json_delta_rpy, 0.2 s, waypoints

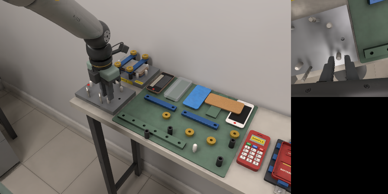R 528 -1 907, 0 0 -100, -17 -99 0, 20. Base. Camera 98 -479 1439, 60 45 -66, 57 -82 -4

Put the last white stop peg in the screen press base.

{"arm": {"position": {"x": -0.9, "y": -22.0, "z": 21.4}, "rotation": {"roll": 0.0, "pitch": 0.1, "yaw": 0.0}}, "base": {"forward": 0.0, "left": -0.1, "turn_left": 0.0}}
